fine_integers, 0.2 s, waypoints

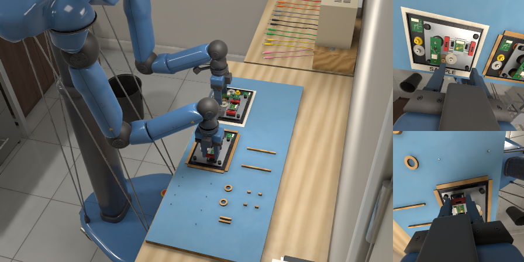R 412 -74 72, 0 0 -100, -100 0 0, 35. L 372 212 104, 2 0 -100, 0 -100 0, 60. Base. Camera 821 -1246 1400, -26 67 -70, 95 30 -7
41212,-7439,7182,22222,-22193,-21,3476,37202,21198,10412,-31402,42,-391,5990,0,0,0

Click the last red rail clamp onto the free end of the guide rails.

41412,-7562,7051,22383,-22255,-156,0,37221,21205,10431,-31402,42,-394,5990,9,-9,1
